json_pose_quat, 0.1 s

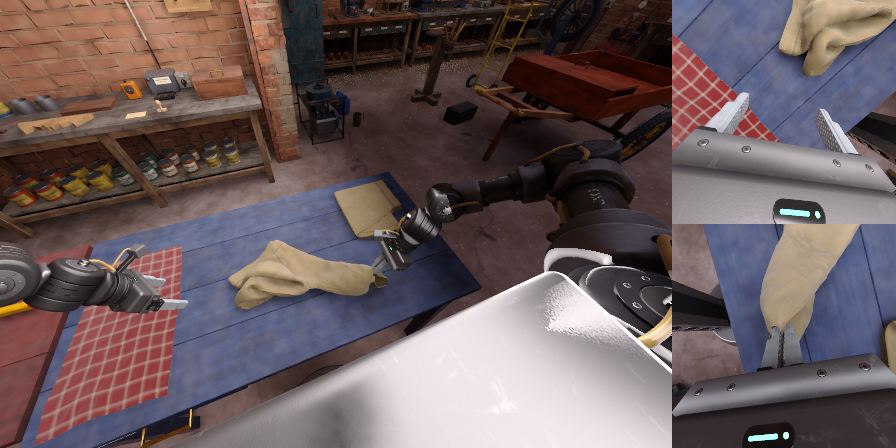R 384 -264 913, 4 47 -88, 100 -8 0, 4. L 490 294 977, 20 -29 -94, -83 -56 0, 93. Base. Camera 121 -27 1547, 58 -23 -78, -37 -93 0
{"right": {"position": [0.384, -0.264, 0.913], "rotation": [0.165, -0.714, -0.656, -0.182], "gripper": 0.004}, "left": {"position": [0.490, 0.294, 0.977], "rotation": [0.082, 0.868, -0.462, 0.160], "gripper": 0.093}, "base": [0.000, 0.000, 0.000]}

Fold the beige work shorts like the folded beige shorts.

{"right": {"position": [0.384, -0.265, 0.913], "rotation": [0.166, -0.714, -0.656, -0.182], "gripper": 0.002}, "left": {"position": [0.513, 0.268, 0.949], "rotation": [0.061, 0.860, -0.493, 0.119], "gripper": 0.085}}
